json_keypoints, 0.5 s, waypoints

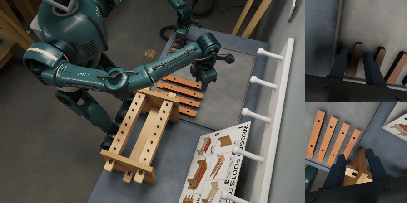R 588 -44 1084, 0 1 -100, 63 -78 -1, 38. L 391 372 838, 0 -1 -100, -1 -100 1, 30. Base. Camera 663 -594 1863, -24 46 -86, 93 37 -7
{"right": {"points": [588.9, -44.6, 1204.2, 570.2, -21.1, 1084.5, 606.7, -66.0, 1084.0]}, "left": {"points": [390.6, 373.0, 958.2, 390.3, 347.2, 838.4, 390.9, 397.1, 838.1]}, "base": [0.0, 0.0, 0.000]}

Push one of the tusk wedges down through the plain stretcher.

{"right": {"points": [588.9, -44.6, 1204.2, 570.1, -21.1, 1084.5, 606.6, -66.1, 1084.0]}, "left": {"points": [390.5, 373.6, 957.6, 390.6, 362.9, 837.7, 390.9, 382.9, 837.6]}}
